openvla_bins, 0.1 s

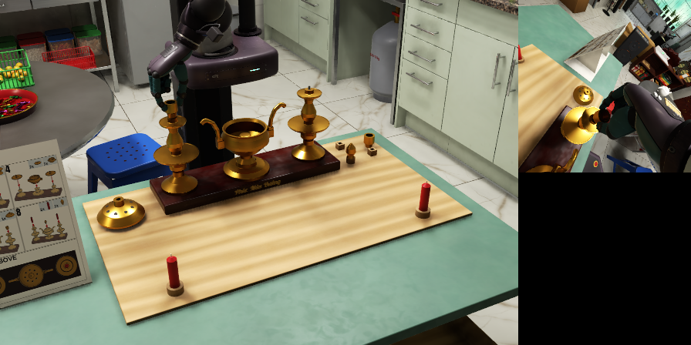R -202 -158 1374, 3 86 50, -90 24 -37, 13, tips 11 26 125, 20 63 126, 7 45 70, -10 42 62, -22 41 56. Base. Camera 809, -3 -86 -50

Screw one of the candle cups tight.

128 128 128 128 128 128 0 127 121 130 126 135 130 128 128 128 128 128 128 128 128 128 128 128 128
